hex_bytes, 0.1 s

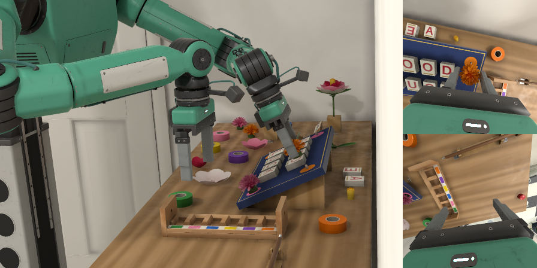R -36 381 1241, -1 100 0, -34 -1 -94, 110. L 179 432 1475, 39 92 -10, -23 0 -97, 49. Base. Camera 578, -2 25 97, 100 8 0

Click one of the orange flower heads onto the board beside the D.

8008008008008008000008048028158008008008E1800800800
